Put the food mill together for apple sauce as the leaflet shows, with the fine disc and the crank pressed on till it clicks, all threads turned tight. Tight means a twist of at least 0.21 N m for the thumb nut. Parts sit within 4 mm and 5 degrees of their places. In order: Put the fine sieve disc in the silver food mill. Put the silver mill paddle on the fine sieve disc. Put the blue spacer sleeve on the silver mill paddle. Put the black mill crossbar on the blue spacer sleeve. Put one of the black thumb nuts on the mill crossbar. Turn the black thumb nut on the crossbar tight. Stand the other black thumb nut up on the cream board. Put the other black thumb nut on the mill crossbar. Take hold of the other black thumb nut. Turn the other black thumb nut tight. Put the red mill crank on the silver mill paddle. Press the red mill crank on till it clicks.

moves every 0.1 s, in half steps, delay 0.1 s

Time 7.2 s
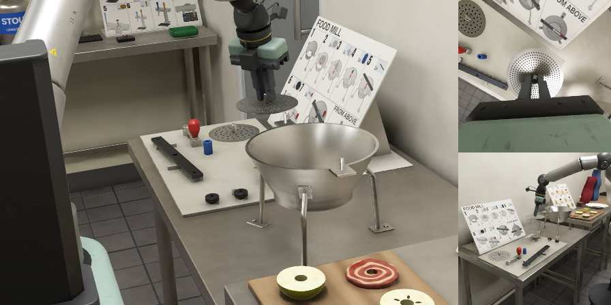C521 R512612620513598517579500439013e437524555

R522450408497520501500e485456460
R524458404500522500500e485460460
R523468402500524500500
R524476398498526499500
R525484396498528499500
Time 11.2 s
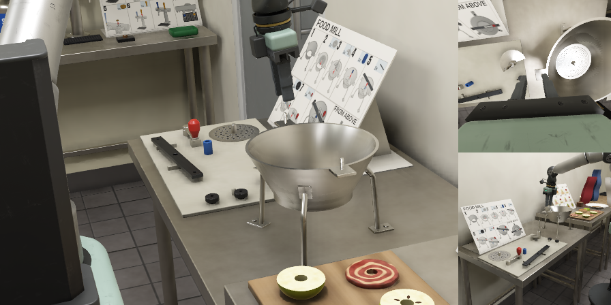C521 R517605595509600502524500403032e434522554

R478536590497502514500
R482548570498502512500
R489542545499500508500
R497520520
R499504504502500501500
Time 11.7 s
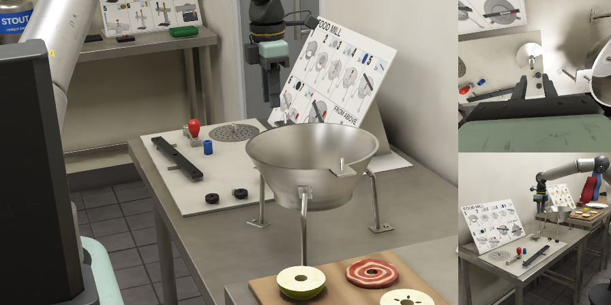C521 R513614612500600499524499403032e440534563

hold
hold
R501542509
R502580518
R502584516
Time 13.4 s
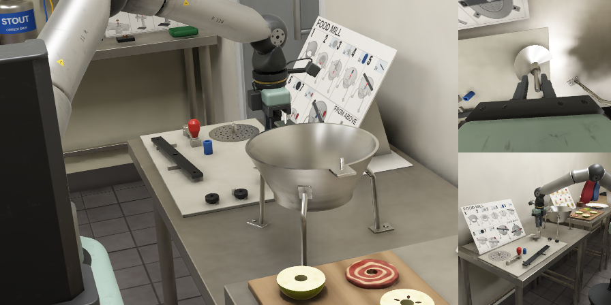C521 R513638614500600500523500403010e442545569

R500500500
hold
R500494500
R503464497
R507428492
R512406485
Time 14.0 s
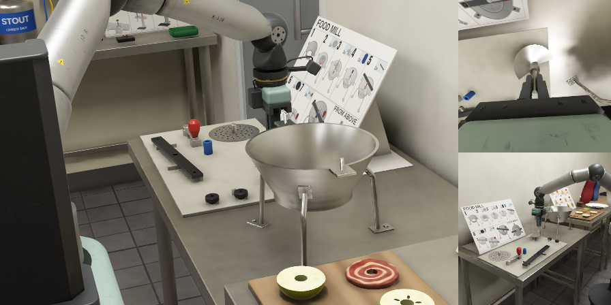C521 R513633614500600500523500403009e442541567

R515400482
R518400481
R519402479
R519402479e505472476
R518402475500502500500e507474477
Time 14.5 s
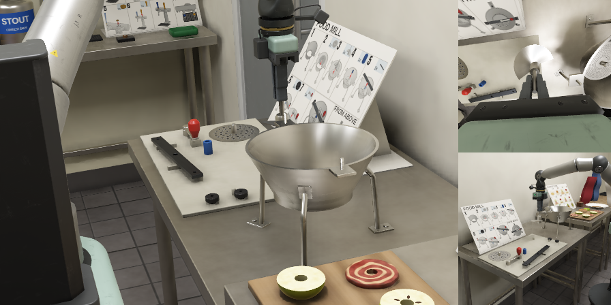C521 R518605608500600500523500403009e443531559

R523414457500506500500e509470471
R531430437500508500500e508466469
R531454420500512500500
R526476409500516500500
R516492401500516500500
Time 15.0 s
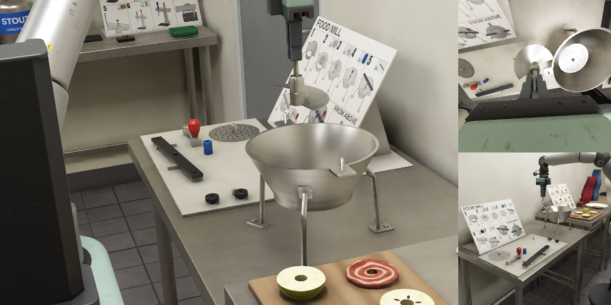C521 R525587592500600500515500401009e445522550

R506500400500514500500
R497516402500512500500
R493532407500510500500
R494550416498506499500e489486483
R496562426498504499500e498496493
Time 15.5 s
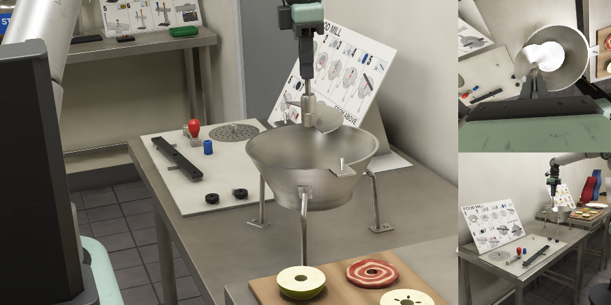C521 R526592565500600501504501400009e441513541

R497570445e508504501
R499566463
R499540485
R500512496
hold
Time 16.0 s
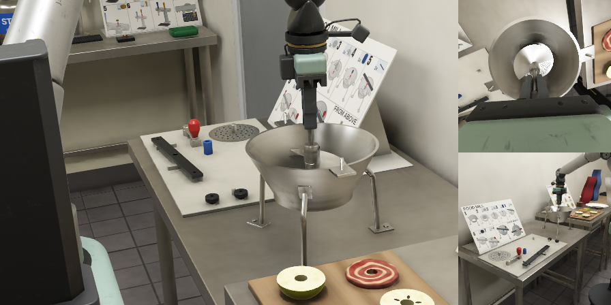C521 R526607555500600500502500400009e443514542

hold
R500504500500498500500
R500514500
R499520502
R499520502
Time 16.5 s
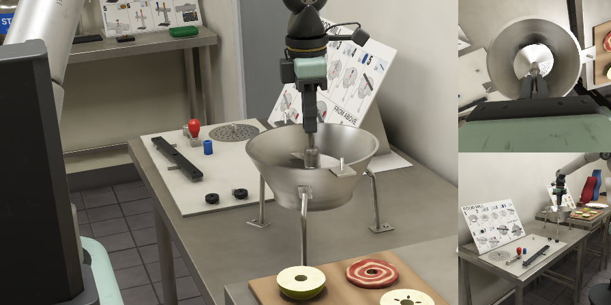C521 R526609554500600500503500400009e444515543

R500522500
R501524498
R501514498
hold
hold
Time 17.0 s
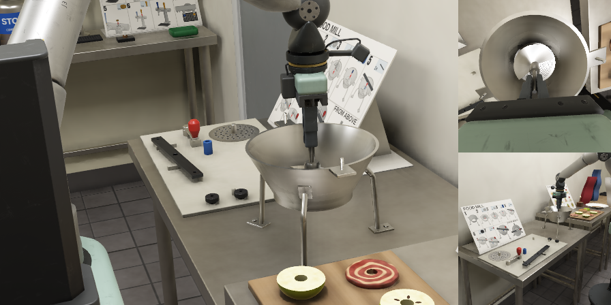C521 R526615554500600500503500400009e445517544

R499500502500498500530
hold
R500500500
hold
R500480500
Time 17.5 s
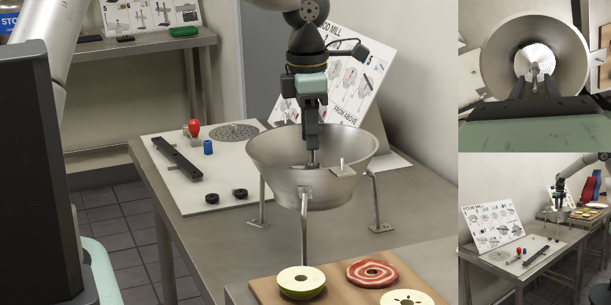C521 R526614554500600500504500400039e445517544

R500442500
R496422509501498498500
R489424528501496492500
R479450554501492487500
R470484578501490487500e454500514
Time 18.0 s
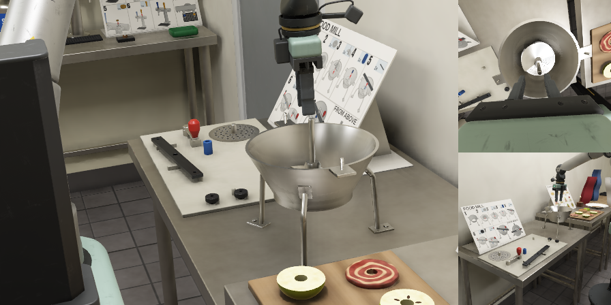C521 R523598561506600501508501400039e437511539

R463512595500490489500e460514532
R458526598500490494500e467520535
R457530595501492496500
R459532596501492496500
R459534596501492498500
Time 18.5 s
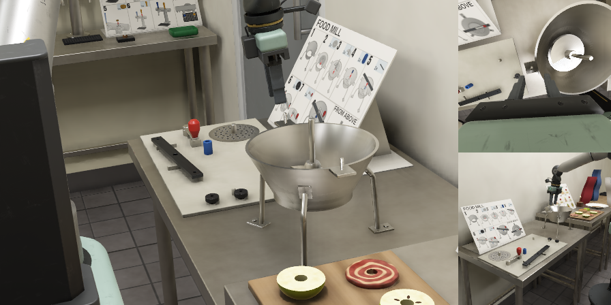C521 R512604587512599502516500401039e428516548

R460536594501492498500
R462540593501492498500
R460542592501490498500
R460544592501490498500e487548544
R462544593501492498500e489552545
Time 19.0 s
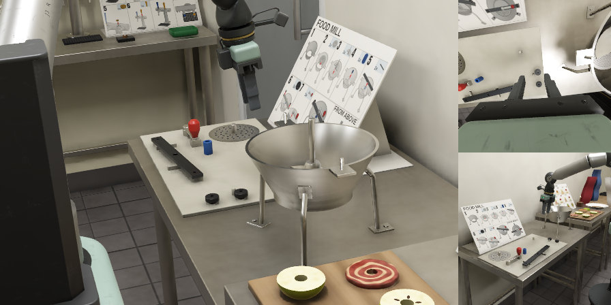C521 R501615613513599503525500403039e424528560

R462544593502492501500e495554541
R463544591502490501500
R463546591501490498500
R463546591501490498500
R463546591503488499500
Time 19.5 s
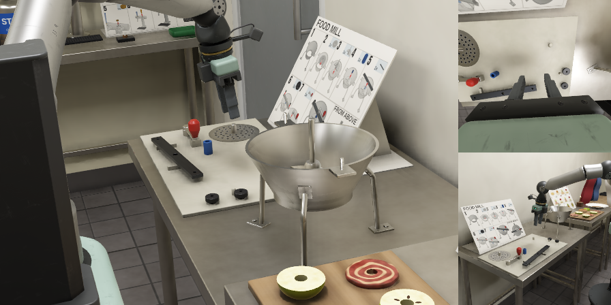C521 R490628639514599504533499406039e424545571

R466548590503486497500
R464552587504482495500
R464556587504478495500
R468558582504478495500
R473562571504482495500
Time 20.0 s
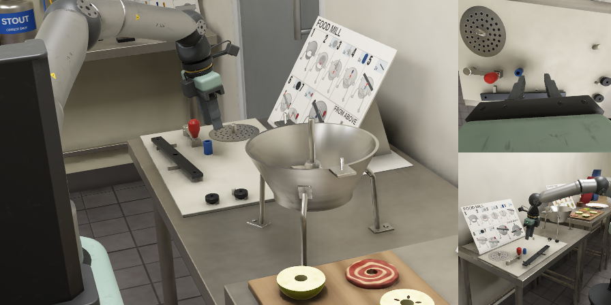C521 R480643663516598509549500413039e429567579

R481564549504486495500
R493566523
R500550506
R502522501
hold
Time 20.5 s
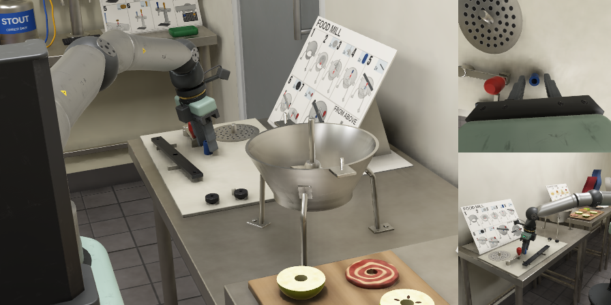C521 R477657669518598511554500416039e432580581

hold
R500500500
R500500500500500500490
R501502503
R501502503500500500460
hold
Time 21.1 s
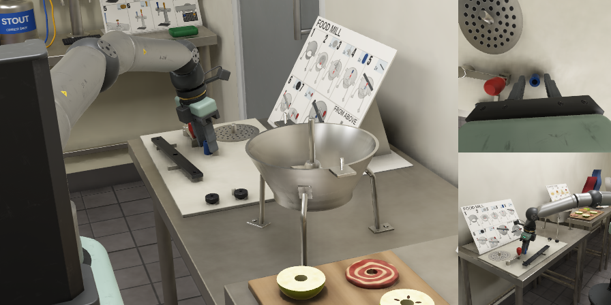C521 R477657670518598511554500416039e433581581

hold
hold
hold
hold
R504484491500498500500
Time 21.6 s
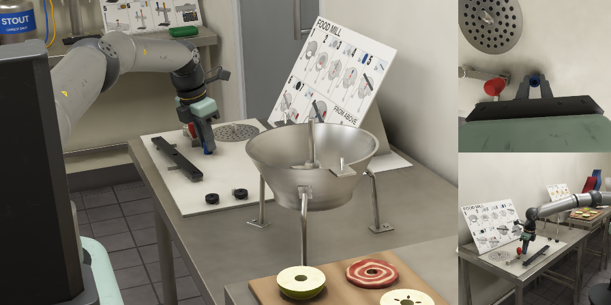C521 R477657670518598512554500416020e433581581

R512454475500492500500
R520434454500486500500e468408490
R528436433500482500500e467398481
R532442422498478499500
R532444418497476501500
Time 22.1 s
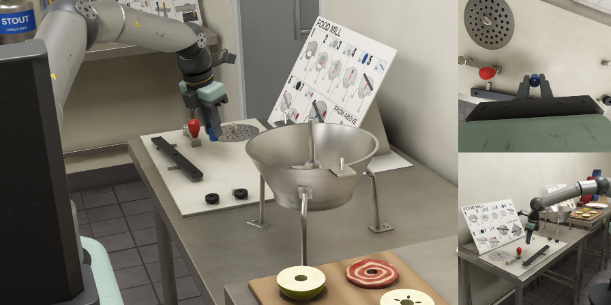C521 R483642656516598515566500425020e425556576

R532446416497476501500
R534446417498476499500
R534448417498474499500
R534450417500472500500
R535450415500470500500
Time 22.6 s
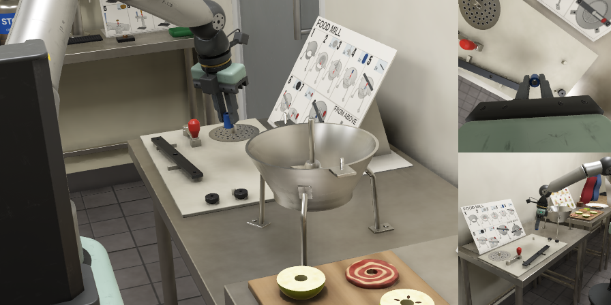C521 R493627633512598518583500444020e429532562

R533452414497470501500e523438445
R533452414497470501500e522444444
R533452414498470499500e523446440
R535452415500470500500e524452438
R535452415500470500500
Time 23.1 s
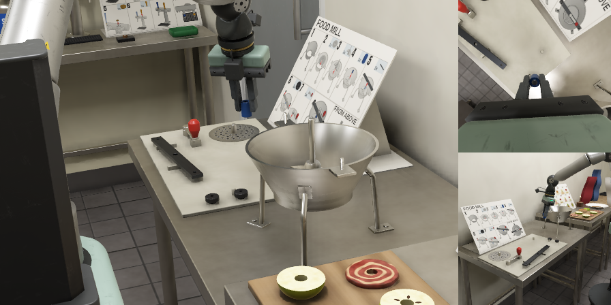C521 R502613609506598521596500471020e436515546

R536454413498470499500
R536456413497470501500
R536458413499472502500
R537458414500474500500
R538458412500474500500
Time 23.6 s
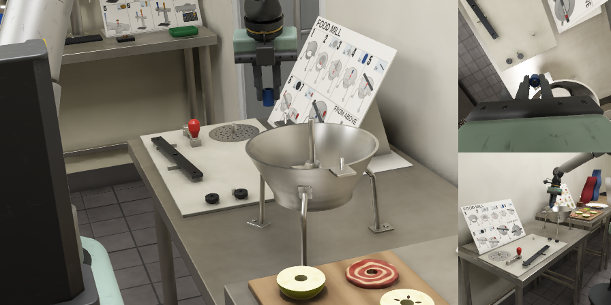C521 R512601584500598521600500498020e442506529

R540460413498474499500
R541466411498474499500
R539472410500472500500
R537494420499472502500
R529528436499478502500
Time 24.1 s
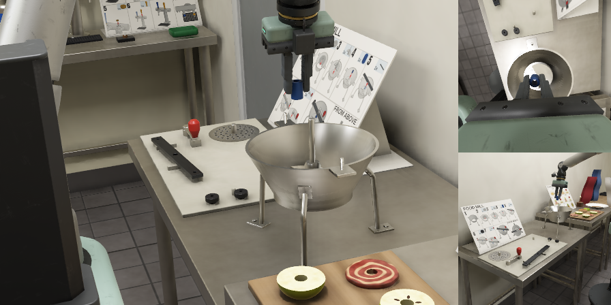C521 R524593560495598521597500524020e448503519

R519538462500486500500
R508518484
hold
R500502500498500499500
hold
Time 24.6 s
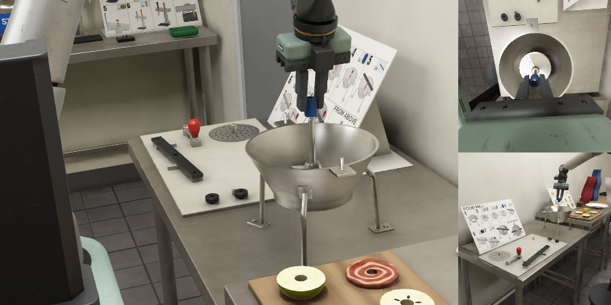C521 R526598555493598520595500531020e451504519

hold
R499508502
R499518502
R500536500
R501554498e516514521
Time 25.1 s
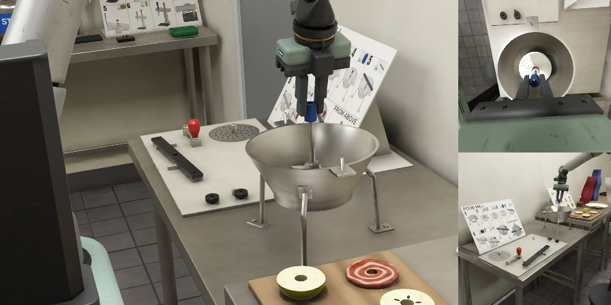C521 R526603555493598520595500531020e452505520

R500566500e520518525
R500570500e523520524
R501558498
R500540500
R498518499
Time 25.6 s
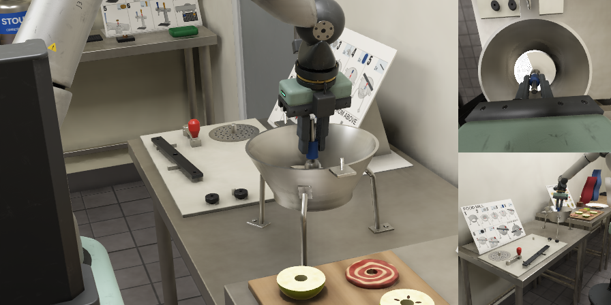C521 R526619555494598520595500531020e458510526

hold
R500502500
hold
R500502500500500500524
hold
hold
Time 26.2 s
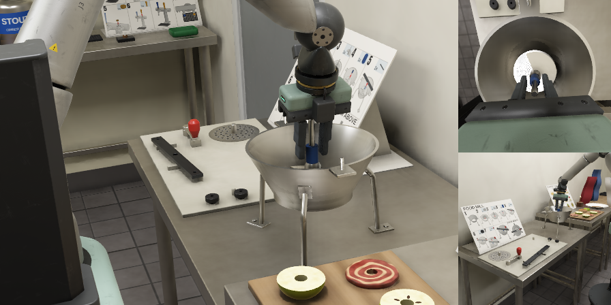C521 R526620555494598520595500531044e458510526

hold
R500494500
R500462500
R500430500
R500414500
R495420507498498499500
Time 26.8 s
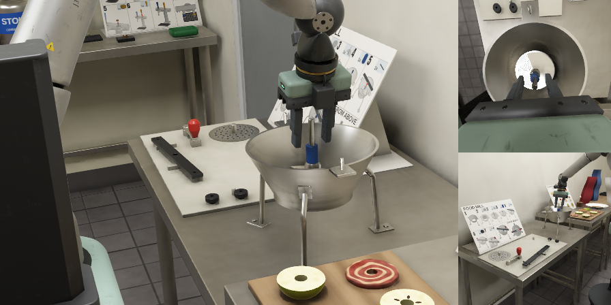C521 R526609555494598520595500531044e453506522

R480440531494490498500
R461464558488482498500
R450494575490486498500
R444518579494494498500
R442528578494500498500
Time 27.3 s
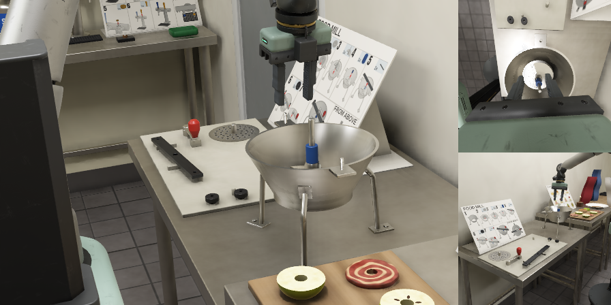C521 R517599568494599513592500540044e445505524

R441530580496500499500
R445532582498500499500
R448536581498500499500e479520548
R447540582
R450542581
